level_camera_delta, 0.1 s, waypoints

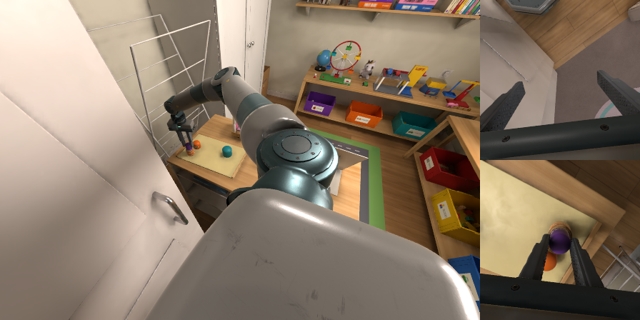R -310 675 684, 0 100 0, -99 0 11, 36. L -324 327 -566, 0 100 0, 57 0 -82, 128. Base. Head -65 50. Camera 1504, 0 77 64, 100 0 0

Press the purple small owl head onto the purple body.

R500520500500499501488 L500500500500500501500 B501500500 E503499
